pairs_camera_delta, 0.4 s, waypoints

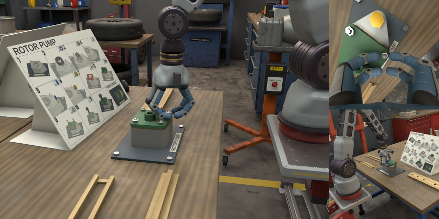R 15 21 903, -2 94 34, 95 -9 31, 18, tips 19 -16 131, 18 18 131, -18 11 129, -18 -12 129. Base. Camera 405, 1 -94 -34

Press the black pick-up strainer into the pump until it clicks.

position x=-2 y=-18 z=-2 grip=+5 thumb thumb_x=+0 thumb_y=-4 thumb_z=+0 index index_x=+0 index_y=+3 index_z=+0 middle middle_x=+0 middle_y=+8 middle_z=+2 ring ring_x=+0 ring_y=-8 ring_z=+2 | base forward=+0 left=+0 turn_left=+0.0
